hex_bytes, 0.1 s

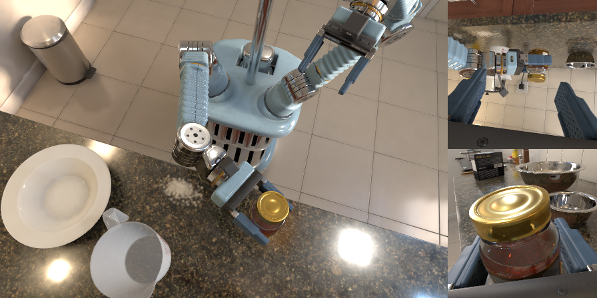R 112 523 69, 74 12 -66, -65 -14 -75, 73. L 214 428 342, -49 54 -68, 79 -5 -61, 82. Camera 1533, 3 92 39, 100 -3 0

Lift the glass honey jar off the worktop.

8277147D980182A75652E7DA84582F7F48529C020B
